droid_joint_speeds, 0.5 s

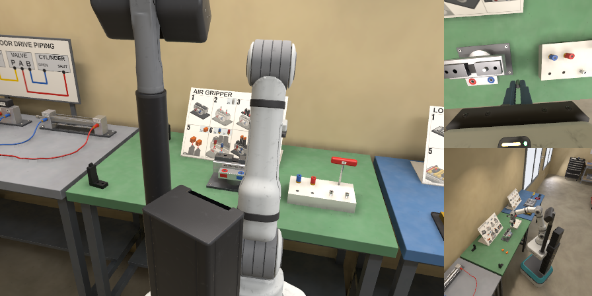R joints -26 13 106 -1 61 4, 478 205 157, 0 -1 -100, 39 -92 1, 9. Torso joints 455. Base. Camera -468 -286 678, 73 53 -43, 59 -80 2

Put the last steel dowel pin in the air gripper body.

[-0.42, 0.17, -0.32, 0.00, 0.15, 0.43, 1.00, 0.000, 0.000, 0.000, 0.000]
